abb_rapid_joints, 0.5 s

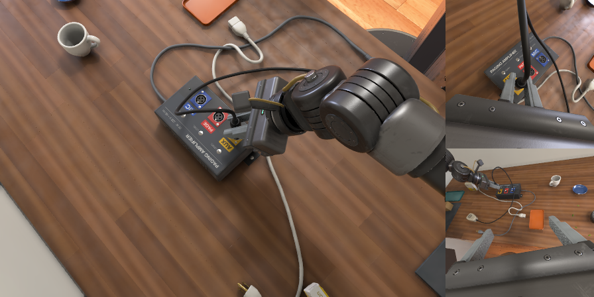R joints 111 31 -69 138 -62 -5 -36, 410 -7 317, 34 72 -61, 90 -43 -1, 110. L joints 28 84 -22 130 -63 -21 -62, 475 455 99, 64 -9 -76, -14 -99 0, 18. Torso joints 695. Camera 422 691 737, 10 -29 -95, -99 -9 -8
T_ROB_R: MoveAbsJ [110.7,31.3,-68.7,138.4,-62.4,-5.0,-35.8], vmax, fine, tool0;
T_ROB_R: g_MoveTo 110.0;
T_ROB_L: MoveAbsJ [28.1,84.2,-22.2,129.9,-63.1,-21.4,-62.4], vmax, fine, tool0;
T_ROB_L: g_MoveTo 17.9;
Set_torso [695.1];

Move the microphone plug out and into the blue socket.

T_ROB_L: MoveAbsJ [29.9,82.6,-22.0,129.9,-65.8,-21.5,-61.6], vmax, fine, tool0;
T_ROB_L: g_MoveTo 0.0;
